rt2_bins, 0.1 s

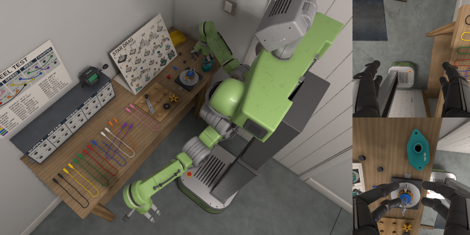R 448 -293 122, 1 -1 -100, -99 -13 -1, 41, tips 19 -29 131, 18 28 131, -18 28 131, -18 -28 131. L 151 567 190, 1 0 -100, 100 0 1, 126, tips 18 74 147, 18 -74 147, -18 -74 147, -18 74 147. Base. Camera -26 639 1309, 26 -39 -88, -79 -62 4

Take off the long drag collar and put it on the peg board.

0 132 146 131 128 126 120 188 128 129 128 128 128 128 128 128 128 128 127 127 128 128 128 128 128 128 0 128 128 128 128 128 128 128 128 128 128 128 128 128 128 128
